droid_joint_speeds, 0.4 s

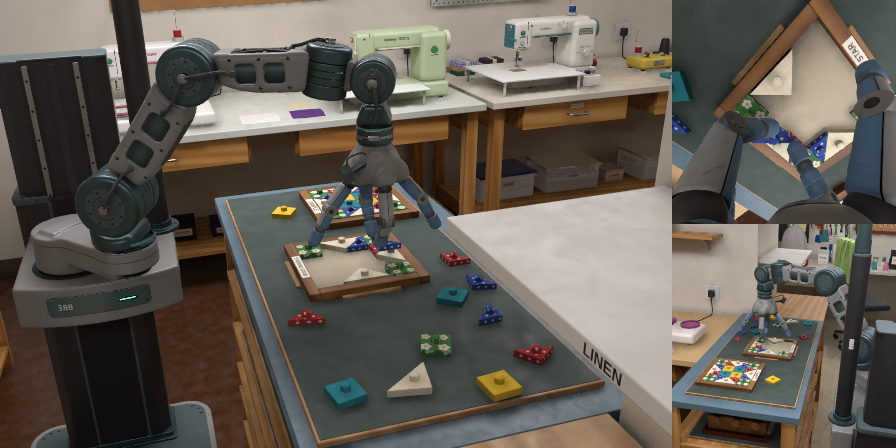R joints -40 -28 29 71 1 80 -112, 350 523 76, 0 0 -100, -100 0 0, 21, tips 0 -20 157, 107 0 151, 0 19 157, -107 0 150. Torso joints 499. Base. Camera 1373 184 547, -89 23 -39, 27 96 -4

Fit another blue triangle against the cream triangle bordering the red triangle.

[0.01, -0.01, 0.00, 0.03, 0.00, -0.03, 0.00, 0.96, 0.000, 0.000, 0.000, 0.000, 0.000, 0.000, 0.000, 0.000, 0.000, 0.000, 0.000, 0.000, 0.000, 0.000, 0.000, 0.000]
